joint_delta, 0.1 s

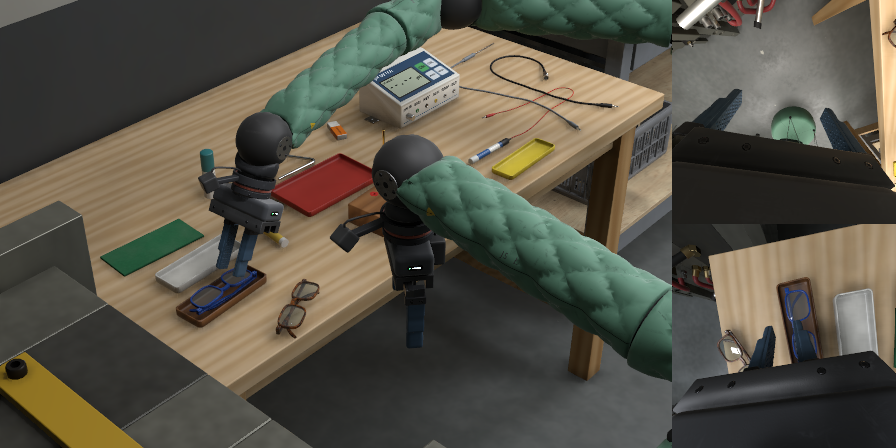R joints 93 24 -101 73 -86 54 3, 1016 -21 78, 32 32 -89, 71 -70 0, 26. L joints 94 53 -84 102 94 -98 50, 783 297 217, 0 0 -100, 0 -100 0, 110. Torso joints 577. Camera 962 1388 1097, -7 -83 -56, -100 10 -2

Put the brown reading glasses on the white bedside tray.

R499503503508505502482500
